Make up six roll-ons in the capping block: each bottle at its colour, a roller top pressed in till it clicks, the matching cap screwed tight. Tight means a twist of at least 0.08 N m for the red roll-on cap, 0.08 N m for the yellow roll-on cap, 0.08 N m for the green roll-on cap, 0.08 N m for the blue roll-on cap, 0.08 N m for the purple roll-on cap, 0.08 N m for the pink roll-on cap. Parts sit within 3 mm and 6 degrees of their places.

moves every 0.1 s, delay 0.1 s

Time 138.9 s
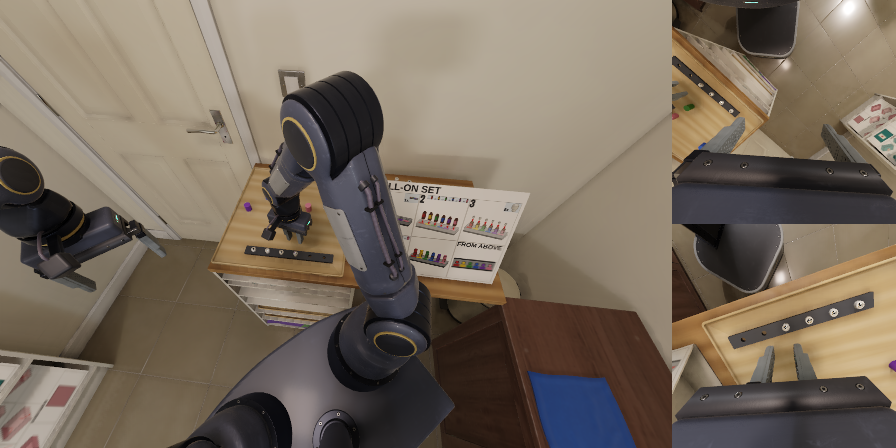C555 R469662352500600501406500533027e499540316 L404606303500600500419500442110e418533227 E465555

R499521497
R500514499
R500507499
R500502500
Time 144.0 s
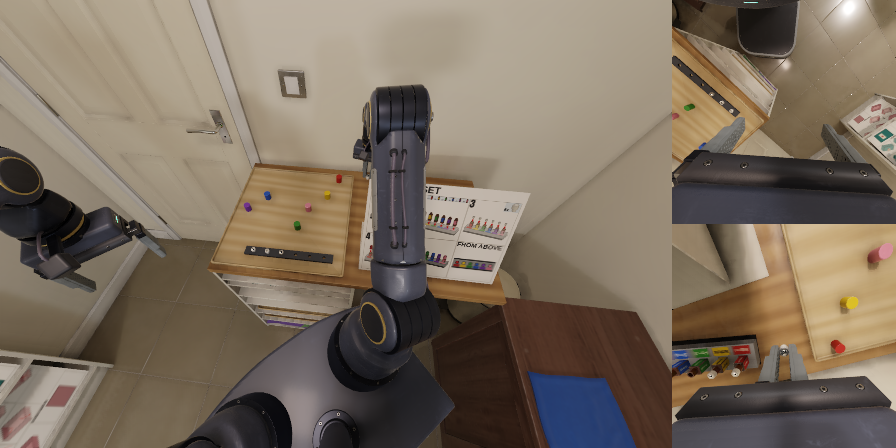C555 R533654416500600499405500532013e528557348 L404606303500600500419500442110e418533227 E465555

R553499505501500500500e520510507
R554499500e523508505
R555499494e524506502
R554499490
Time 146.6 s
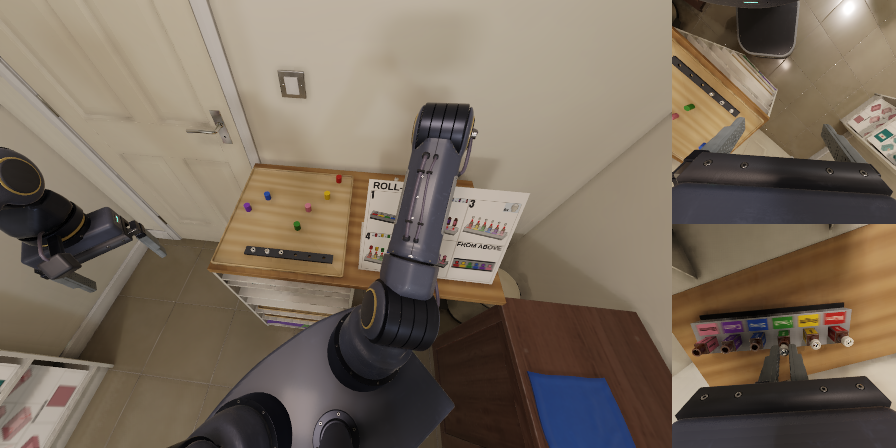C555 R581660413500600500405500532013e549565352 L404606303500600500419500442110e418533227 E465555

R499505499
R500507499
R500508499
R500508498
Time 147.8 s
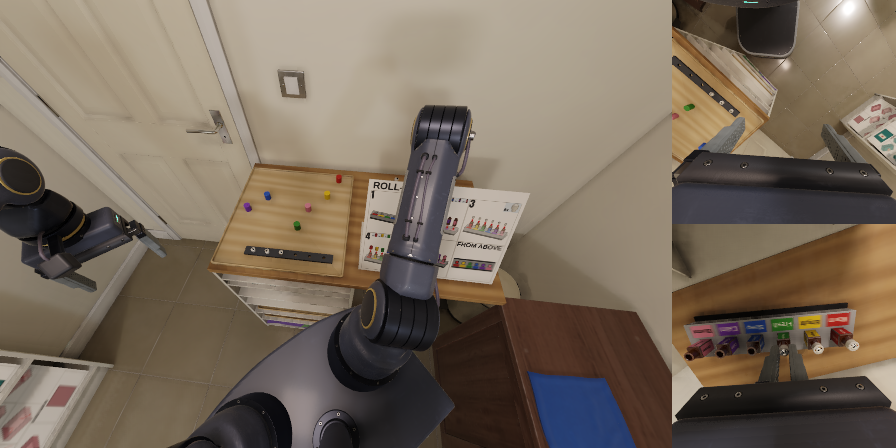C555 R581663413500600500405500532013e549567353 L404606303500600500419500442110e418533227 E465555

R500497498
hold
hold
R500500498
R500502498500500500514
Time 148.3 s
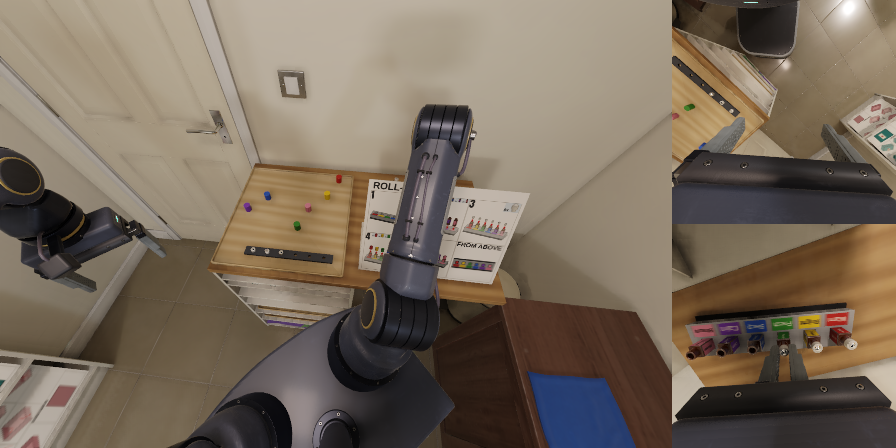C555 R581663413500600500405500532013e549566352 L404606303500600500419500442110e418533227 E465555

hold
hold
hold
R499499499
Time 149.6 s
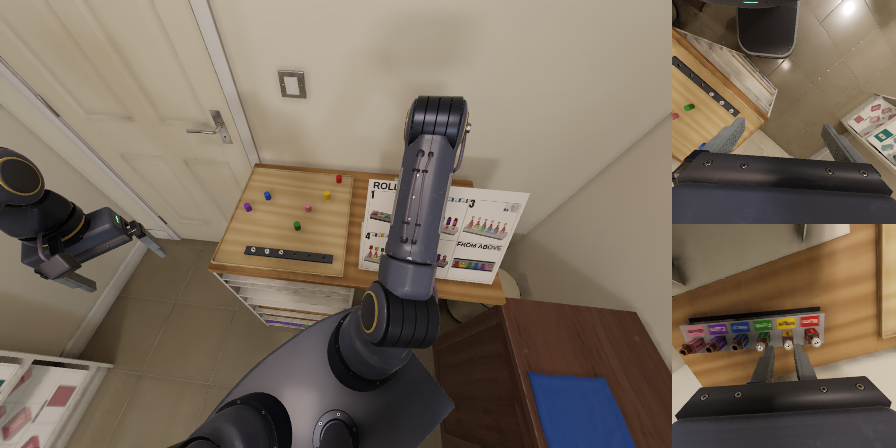C555 R568655415500600500405500532027e543561350 L404606303500600500419500442110e418533227 E465555

R447499498
R447499495
R447499491
R449499488
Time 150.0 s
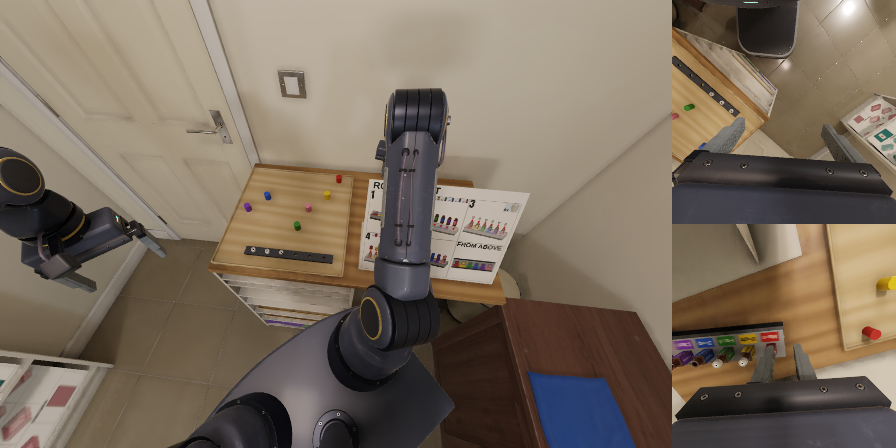C555 R545655415500600500406500533027e533557348 L404606303500600500419500442110e418533227 E465555

R449498486
R450499482
R451499479
R452499476500501500500
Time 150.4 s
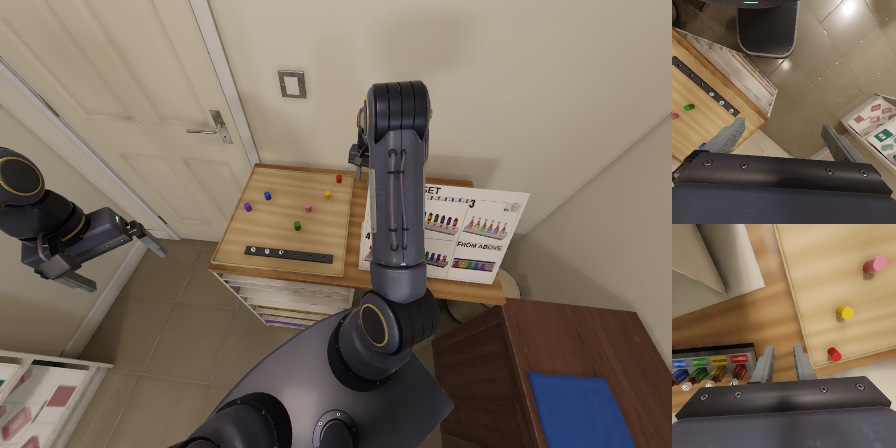C555 R523655410500600500406500533027e524553344 L404606303500600500419500442110e418533227 E465555

R454499474
R455499472e479491485
R457499470e479492484
R460499468e482492483
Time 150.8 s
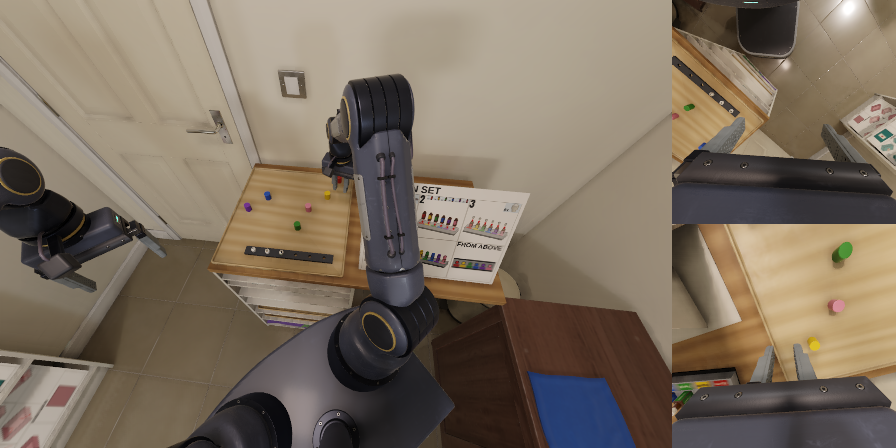C555 R503655399500600500406500534027e515548337 L404606303500600500419500442110e418533227 E465555

R461499466e483492483
R462499464
R461500462
R463500462500501501500
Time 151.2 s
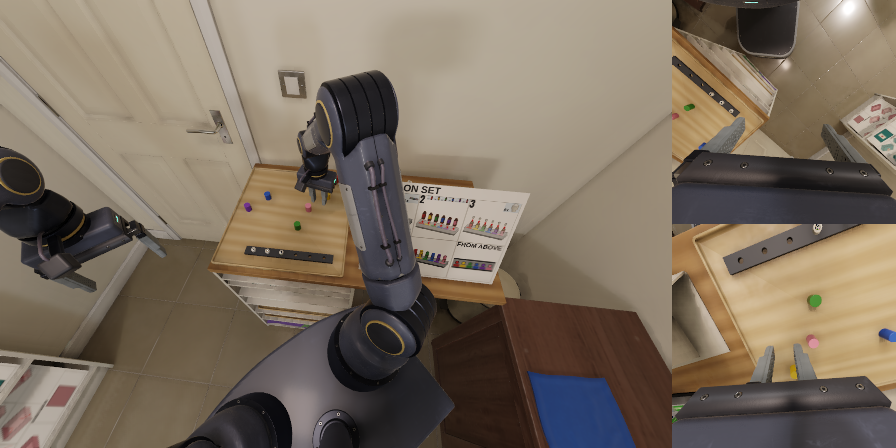C555 R485655384500600500406500534027e507544329 L404606303500600500419500442110e418533227 E465555

R464499461
R466500461
R467502461
R468510461499500500500
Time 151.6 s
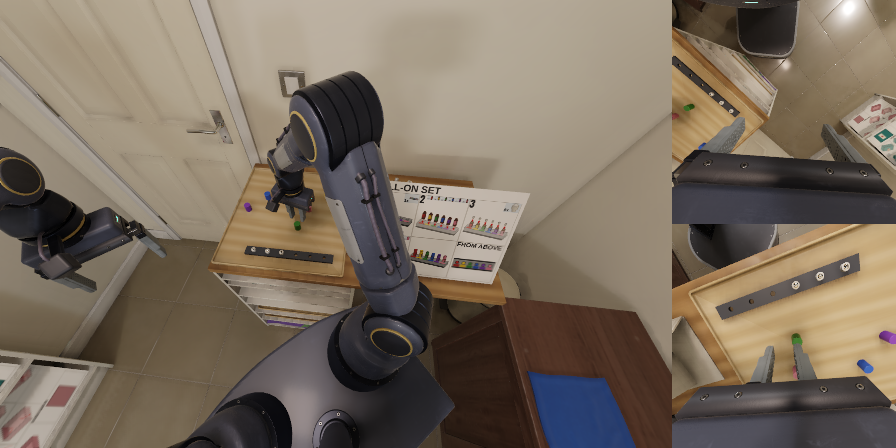C555 R469655368500600501406499535027e501541321 L404606303500600500419500442110e418533227 E465555

R472519465
R480528473
R489532484
R495528492
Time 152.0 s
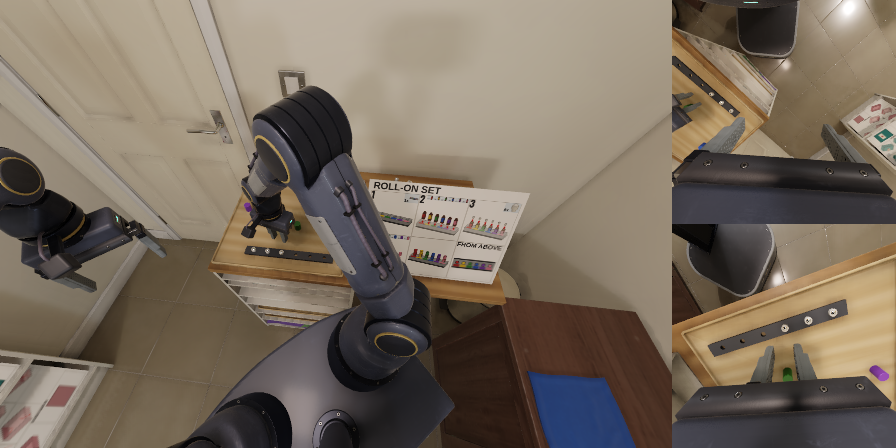C555 R457663353500600500406500535027e491544316 L404606303500600500419500442110e419533227 E465555

R499521497
R500513499
R501507500
R501502500500501500500
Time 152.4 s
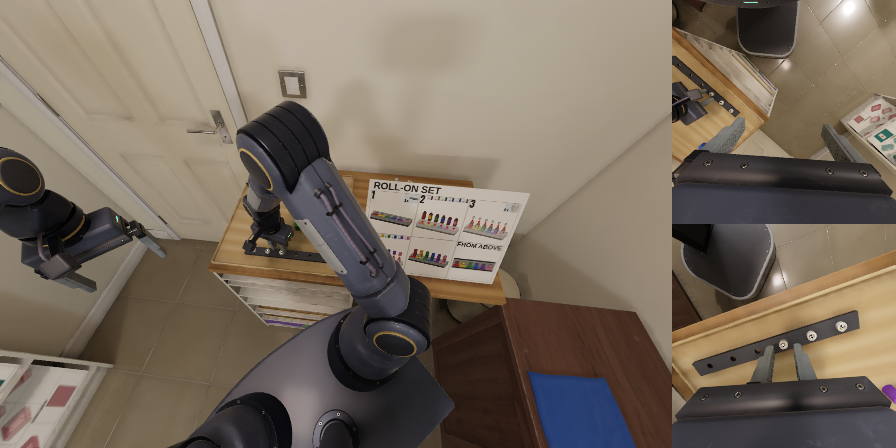C555 R456673351500600500406500535027e485549319 L404606303500600500419500442110e419533227 E465555

hold
hold
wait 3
R502500500
hold
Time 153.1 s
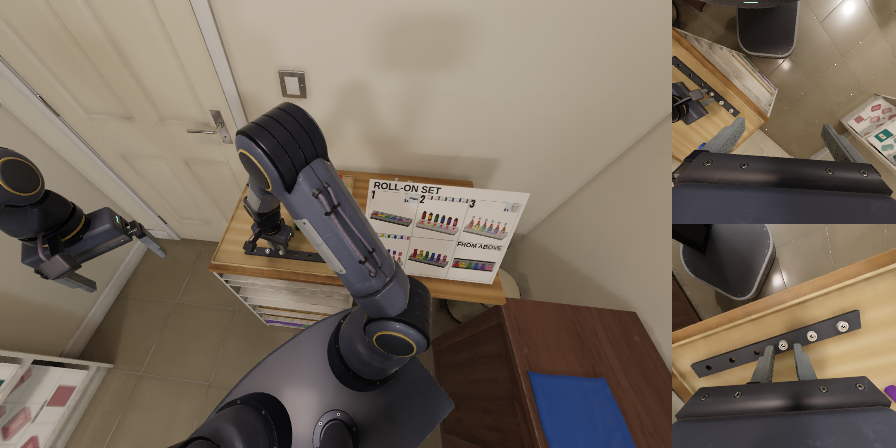C555 R456674351500600500407500536027e485550319 L404606303500600500419500442110e418533227 E465555

hold
hold
R502505500
R502510500
R502511500
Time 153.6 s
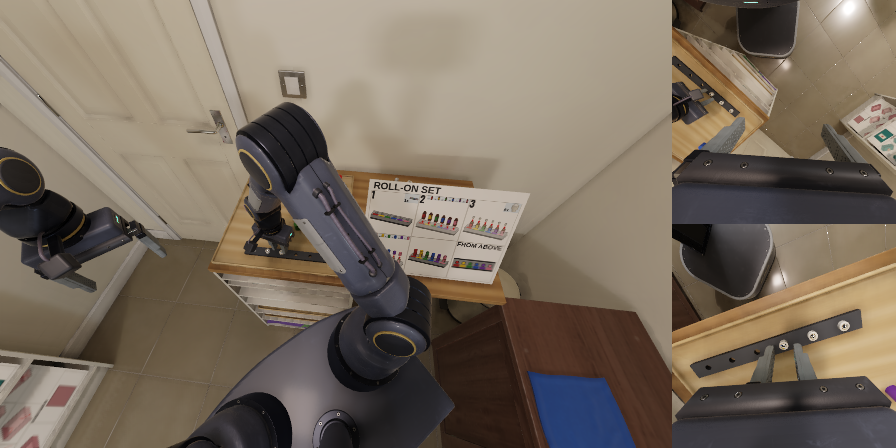C555 R456675351500600500407500536027e484550320 L404606303500600500419500442110e418533227 E465555

R501510500
R501507499
R500503499
hold
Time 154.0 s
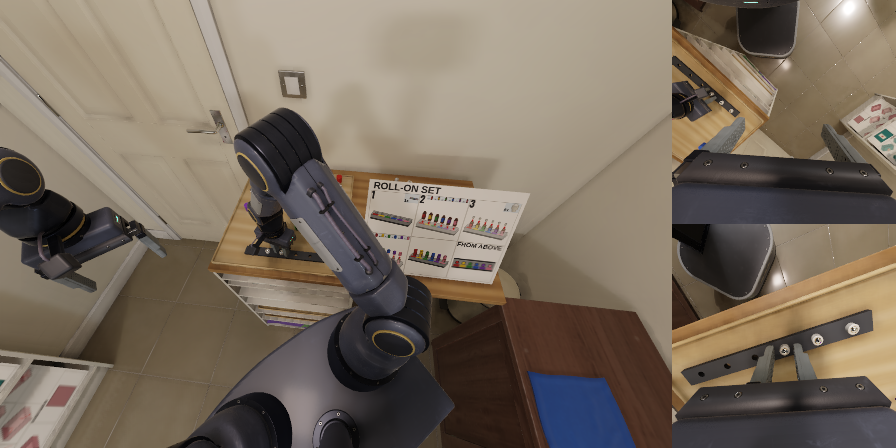C555 R456679352500600500407500536027e482553322 L404606303500600500419500442110e418533227 E465555

R501500500
R501500500500500500473
hold
hold
hold
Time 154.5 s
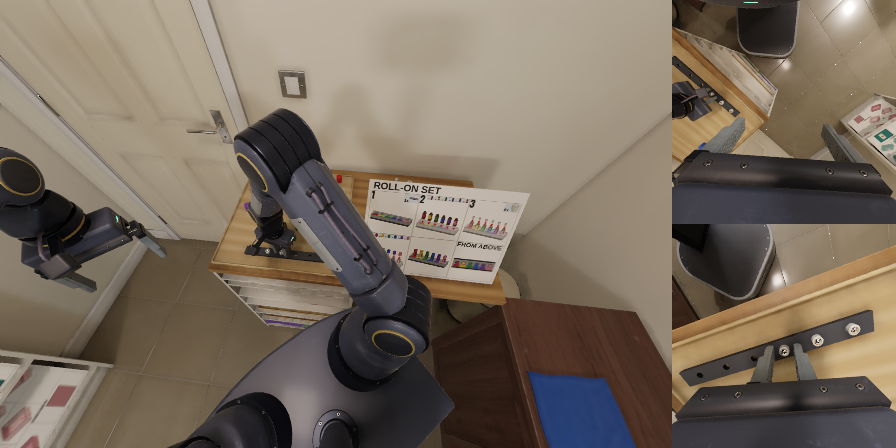C555 R456680352500600500407500536020e482553322 L404606303500600500419500442110e419533227 E465555

hold
hold
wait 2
R501489499
R502477500
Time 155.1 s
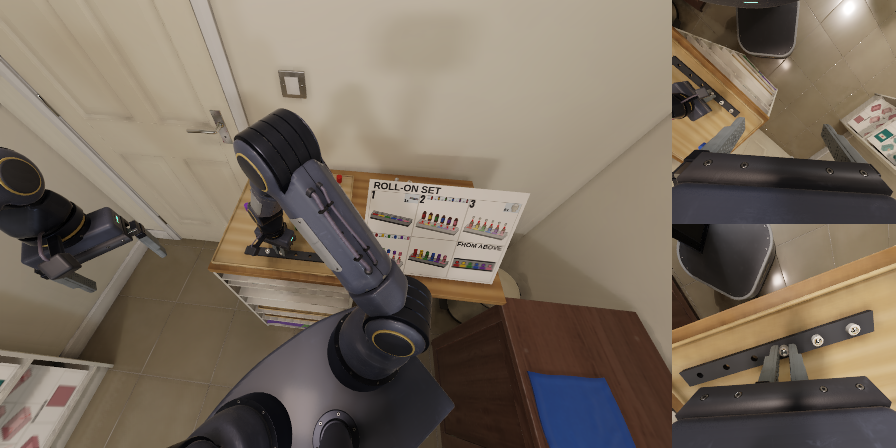C555 R456679352500600500407500536013e482553322 L404606303500600500419500442110e419533227 E465555

R504465502
R508458504500499500500
R516456510
R526461518
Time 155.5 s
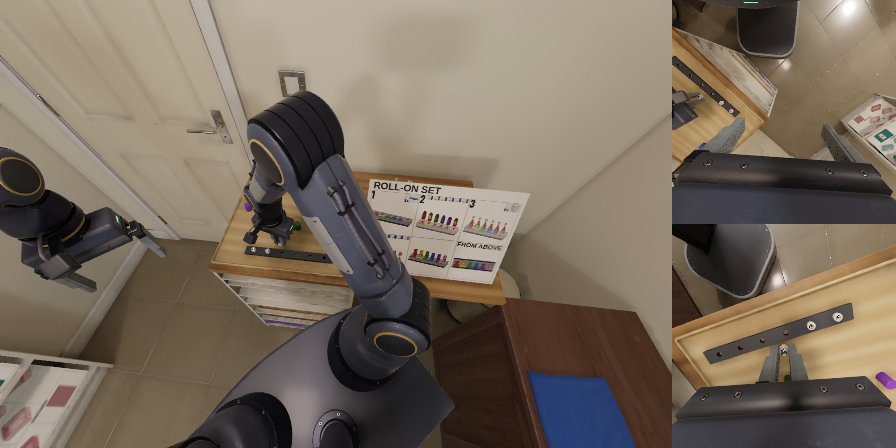C555 R459663353500600500406500535013e490545317 L404606303500600500419500442110e419533227 E465555

R533475526
R538487532
R540496534
R539499534
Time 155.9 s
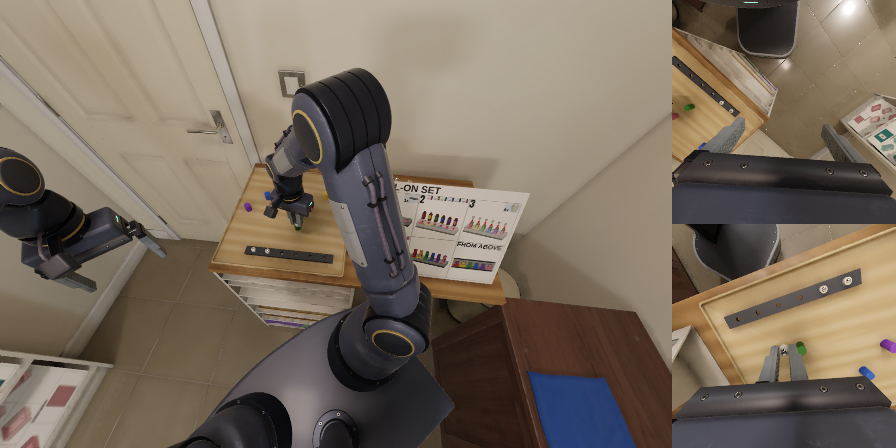C555 R471654364500600500406500535013e503540319 L404606303500600500419500442110e418533227 E465555

R539499535501499500500
R540499537
R539499536
R540500536
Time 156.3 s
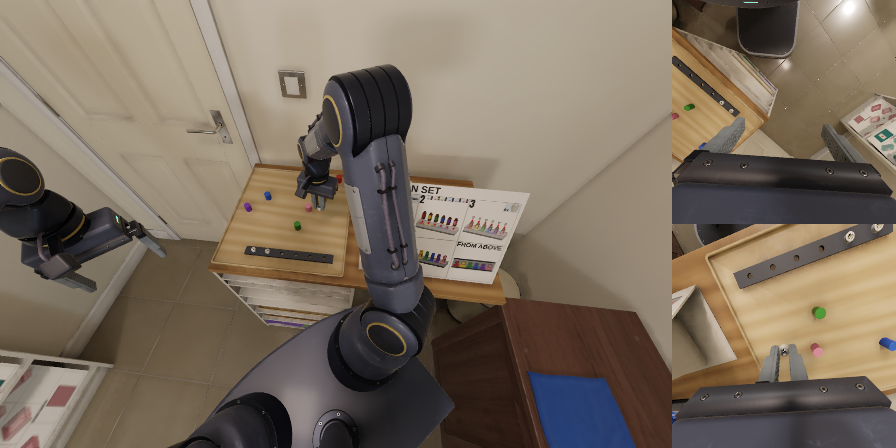C555 R490654381500600500406500534013e511541327 L404606303500600500419500442110e418533227 E465555

R540500536
R540500534
R541499533
R542499531
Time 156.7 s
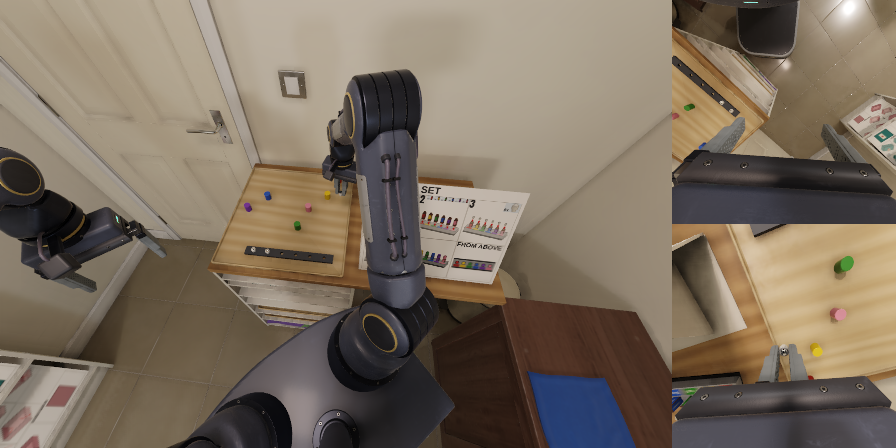C555 R505654395500600500406500534013e517546335 L404606303500600500419500442110e418533227 E465555

R543499529
R546499528
R547499524500499500500
R548499521
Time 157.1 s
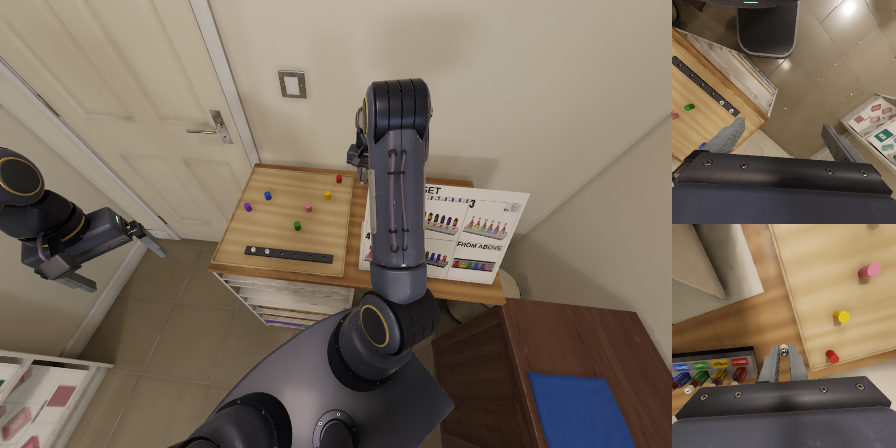C555 R527654410500600500406500534013e524552343 L404606303500600500419500442110e418533227 E465555

R549499517
R552499513
R551499507
R552500502
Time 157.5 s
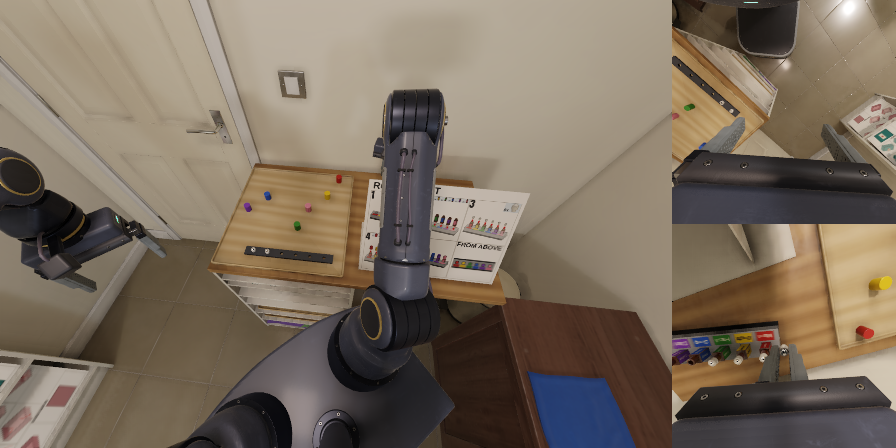C555 R549654417500600499406500533013e533558349 L404606303500600500419500442110e418533227 E465555

R552499498
R553499494
R552499489501499499500
R550499486
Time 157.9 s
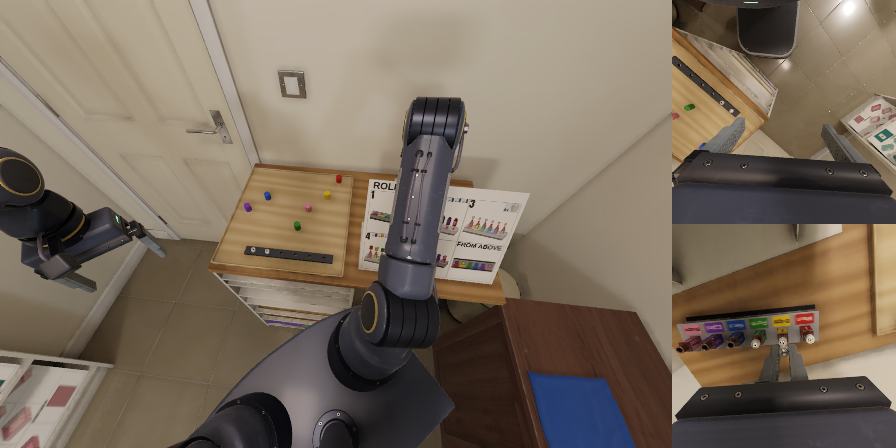C555 R572654416500600500405500533013e544562351 L404606303500600500419500442110e418533227 E465555

R545500484
R538502484500500500500
R526507488
R515512493
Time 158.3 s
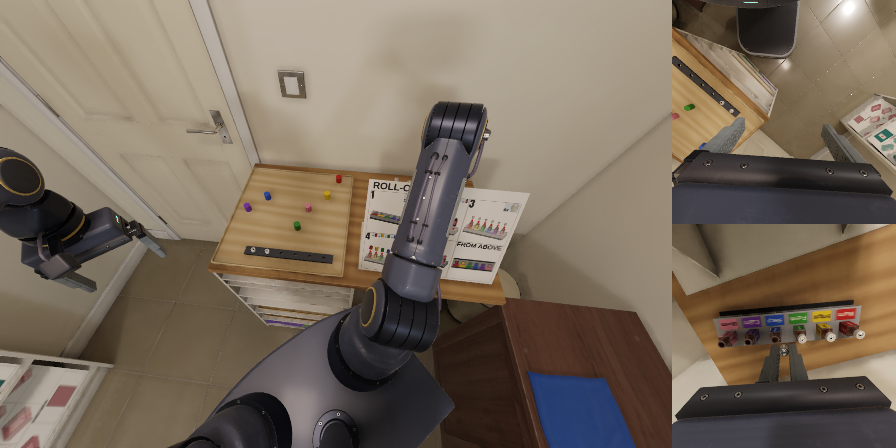C555 R590655410500600500405500532013e553563349 L404606303500600500419500442110e418533227 E465555

R505512497
R501508498e498505504
R500504498
hold
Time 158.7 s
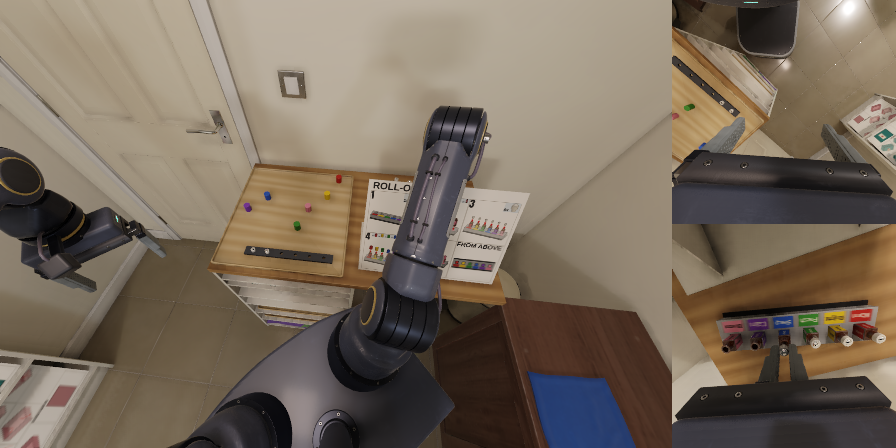C555 R593660409500600500405500532013e555566350 L404606303500600500419500442110e418533227 E465555

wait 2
R499499499
R498499499
R498499498
hold
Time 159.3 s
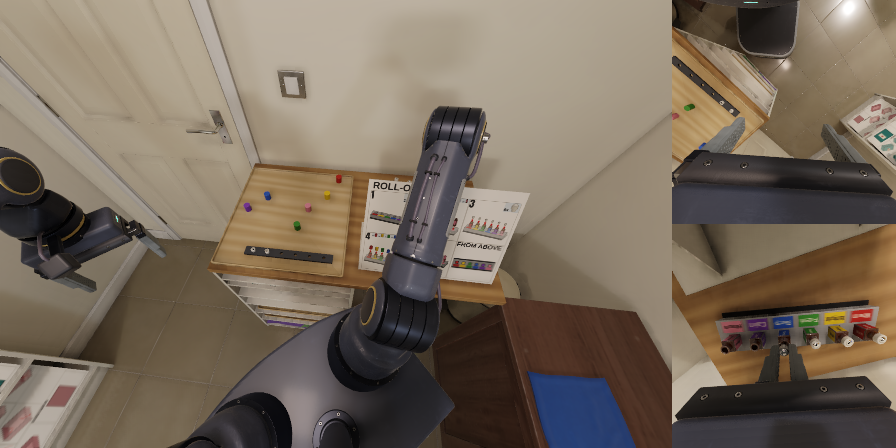C555 R593660410500600500405500532013e554566351 L404606303500600500419500442110e418533227 E465555

hold
hold
R499500499
R499502500
R499505500
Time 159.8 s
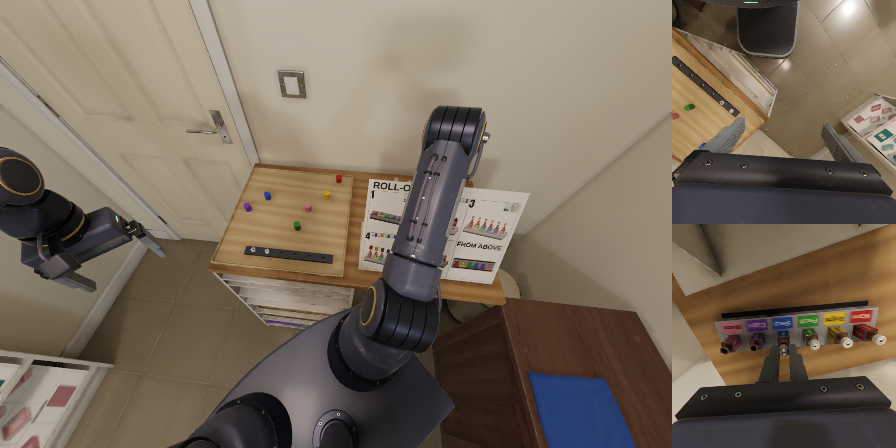C555 R592660409500600500405500532013e554566351 L404606303500600500419500442110e418533227 E465555

R500507499
R500508498
R500508498
R500507499
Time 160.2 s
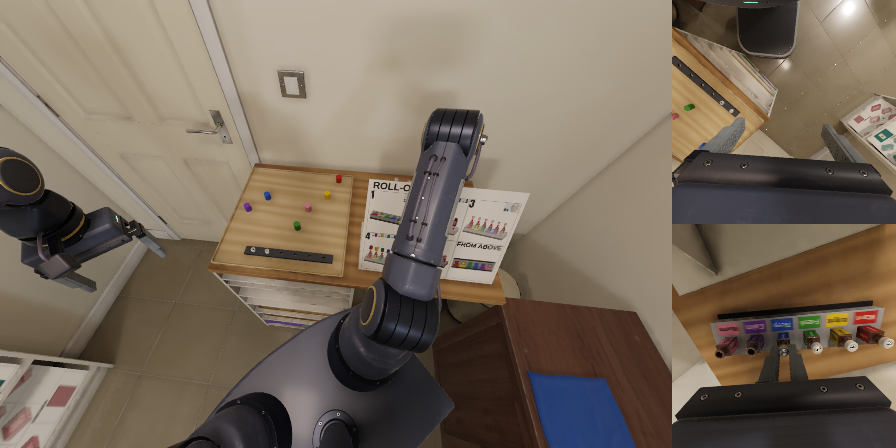C555 R592664410500600500405500532013e554568352 L404606303500600500419500442110e418533227 E465555

R499509499
hold
R499507499
R499501499
R499496499
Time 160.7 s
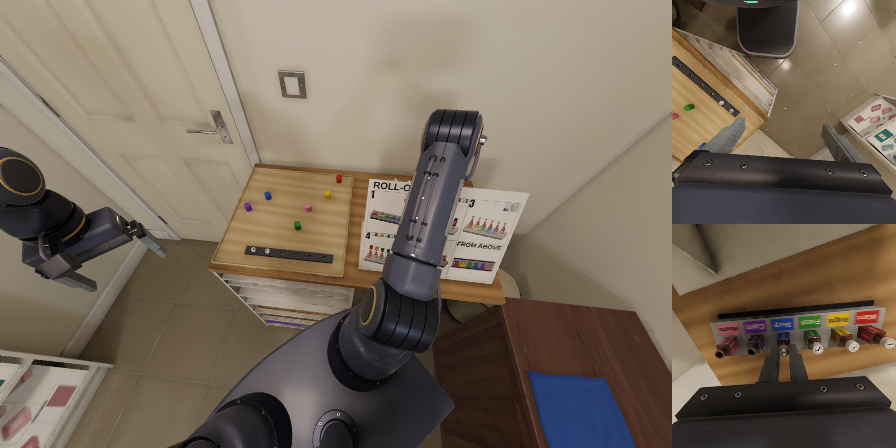C555 R593664410500600500405500532013e555568353 L404606303500600500419500442110e418533228 E465555

R499495499
hold
R499496498
hold
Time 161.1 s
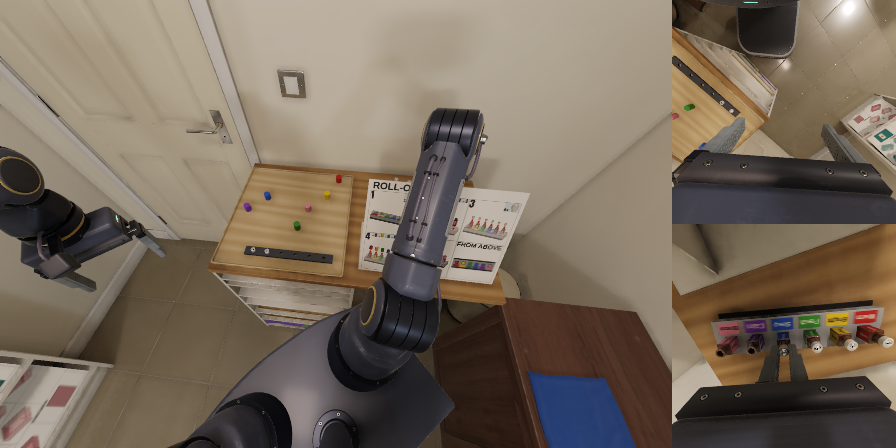C555 R592663410500600500405500532013e554567351 L404606303500600500419500442110e418533227 E465555

hold
R499501499
R499502499500500501514
R499502499
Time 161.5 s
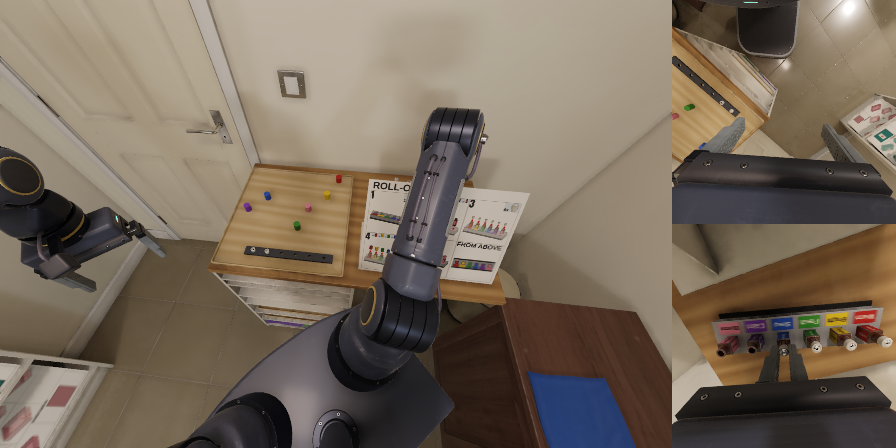C555 R592663410500600500405500532013e554567351 L404606303500600500419500442110e418533227 E465555

hold
hold
hold
hold
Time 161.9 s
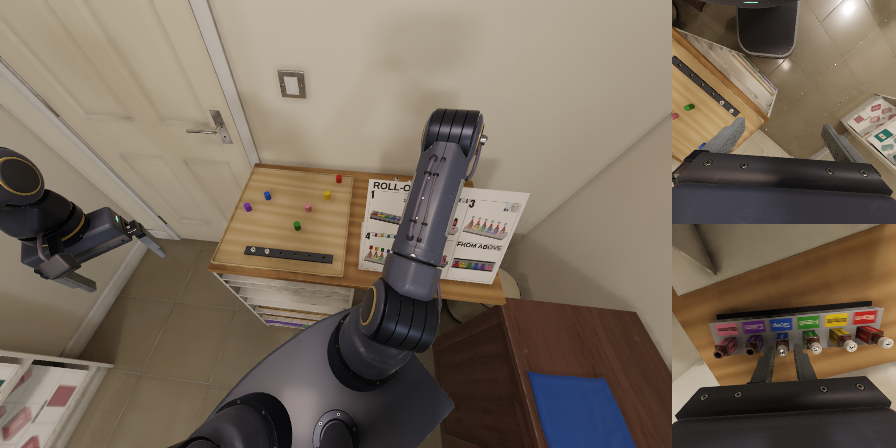C555 R592664410499600500405500532027e555568352 L404606303500600500419500442110e418533227 E465555

R501497499
R500488499
R496479500
R481478506
R465484512
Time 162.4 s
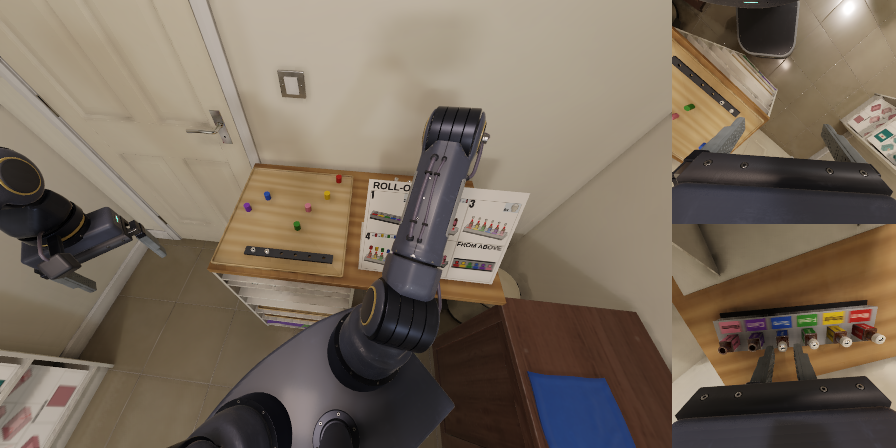C555 R592661410499600500405499532027e554566350 L404606303500600500419500442110e418533227 E465555

R453491515
R448496515
R447499511500499500500
R445499507
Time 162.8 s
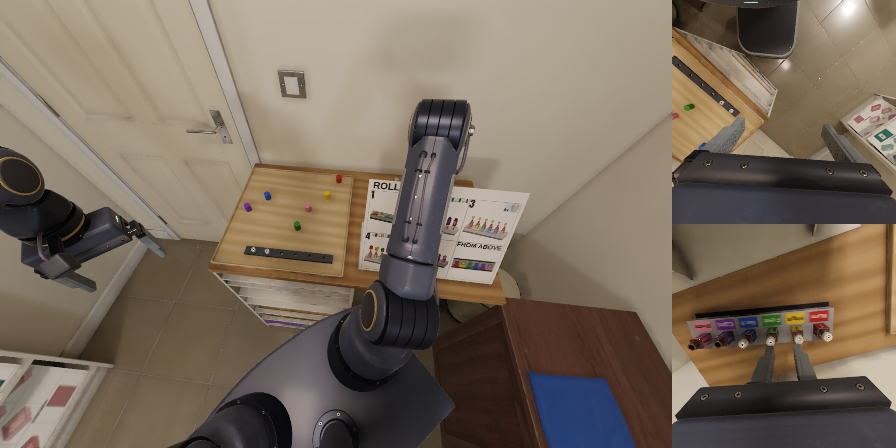C555 R576655416500600500405500532027e545563351 L404606303500600500419500442110e418533227 E465555

R445499502
R444499499
R445498494
R445498489
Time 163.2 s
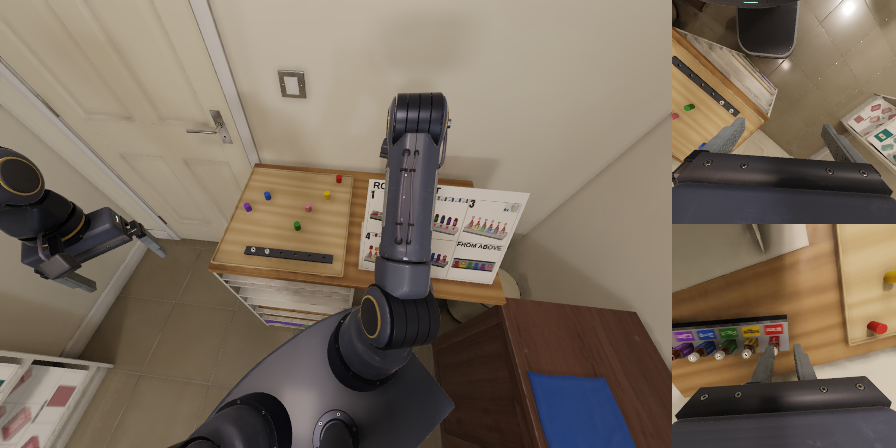C555 R552655418500600500405500531027e535560350 L404606303500600500419500442110e418533227 E465555

R446499485
R449499481
R450499477e475488487
R451499474500499500500
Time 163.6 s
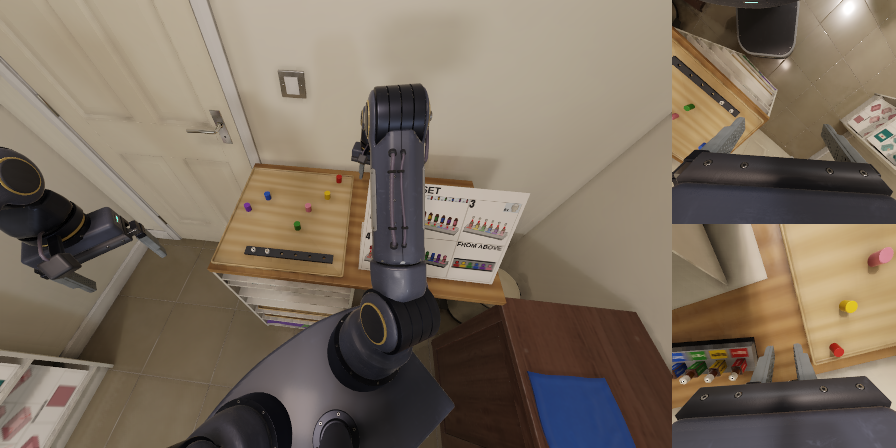C555 R526655412500600500405500531027e525554346 L404606303500600500419500442110e418533227 E465555

R451499471
R454499470
R456499468
R456499466
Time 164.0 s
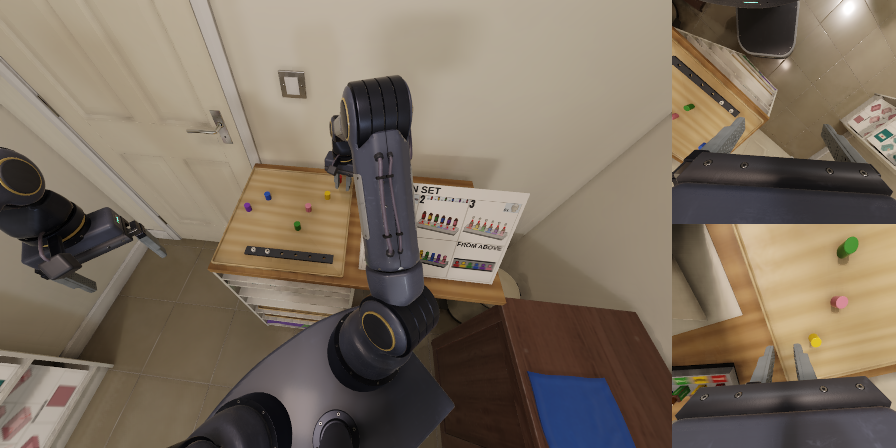C555 R505655401500600500405500530027e515549339 L404606303500600500419500442110e418533227 E465555

R457499465
R458499465
R458499464
R458499463
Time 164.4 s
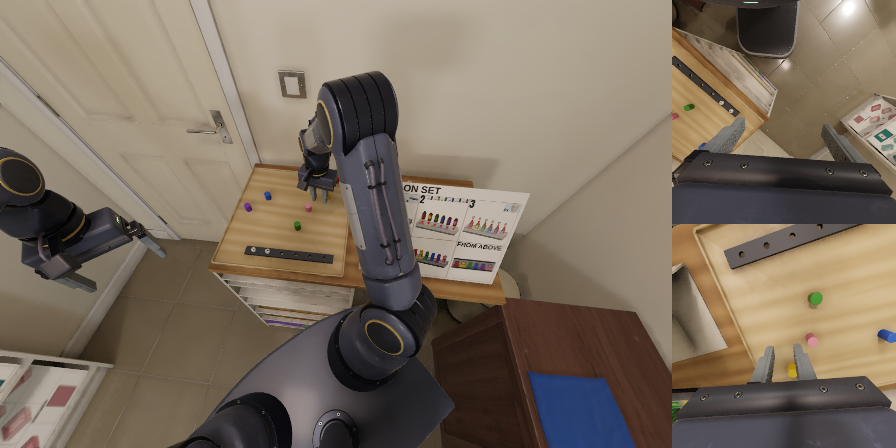C555 R485655386500600500405500530027e507545330 L404606303500600500419500442110e418533227 E465555

R458500463500499500500
R458500464
R458499465
R458501465
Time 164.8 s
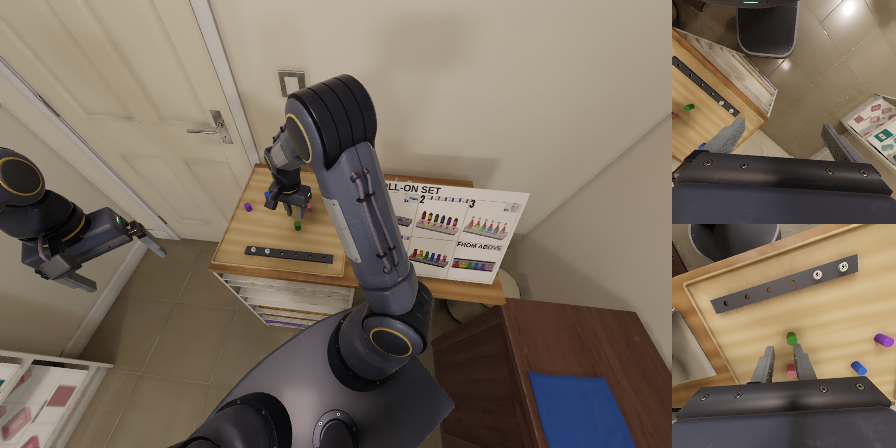C555 R467655370500600501405500530027e499543322 L404606303500600500419500442110e418533227 E465555

R459509467
R461518470
R471527479
R483532489
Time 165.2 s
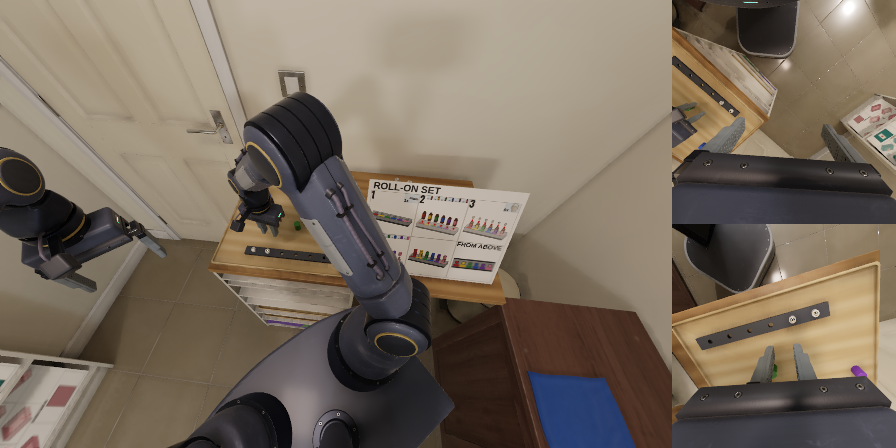C555 R450658357500600500405500530027e487546315 L404606303500600500419500442110e418533227 E465555

R493529494
R498521498
R501513499
R501507500
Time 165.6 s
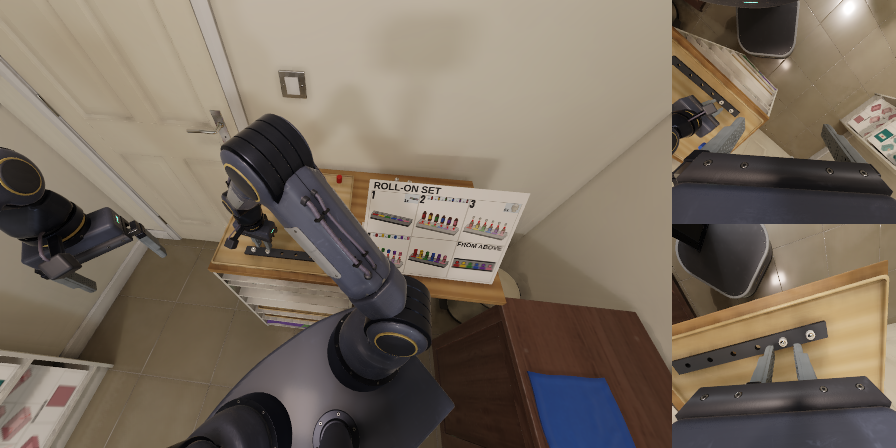C555 R444672353500600500405500530027e480553317 L404606303500600500419500442110e419533227 E465555

R501503500
hold
hold
hold
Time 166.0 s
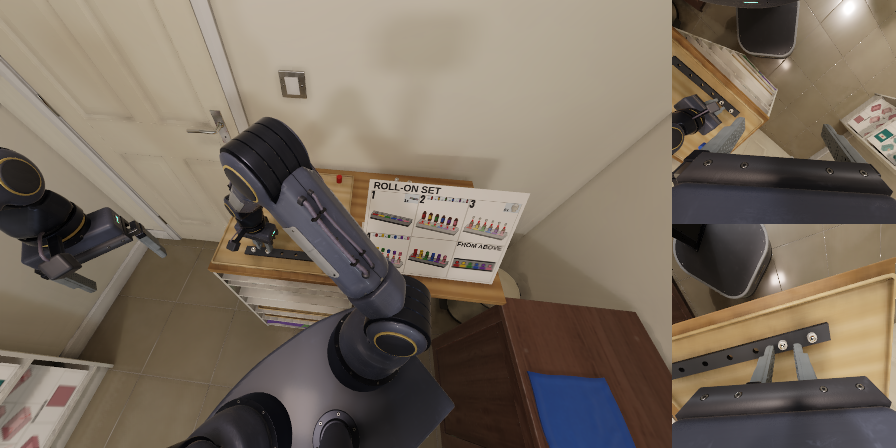C555 R444674353500600500404500530027e479554318 L404606303500600500419500442110e419533227 E465555

hold
hold
R502499500
R503499500
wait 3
R502505499
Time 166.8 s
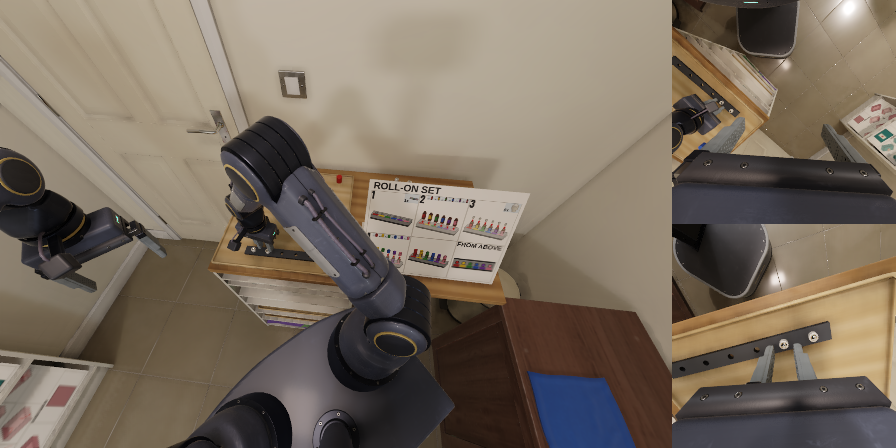C555 R444674353500600500404500530027e479554318 L404606303500600500419500442110e419533227 E465555

R502510500
R502511500
R501510500
R501507499
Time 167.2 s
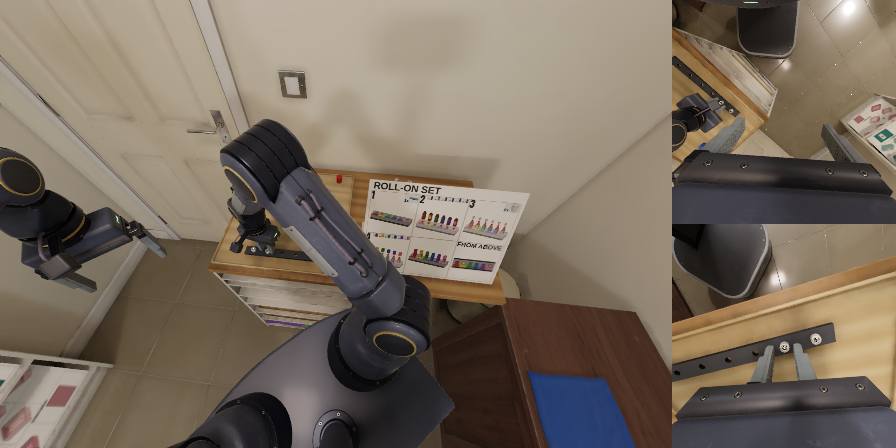C555 R444677353500600500404500530027e478556319 L404606303500600500419500442110e419533227 E465555

R501504499
hold
hold
R501499500500499500473
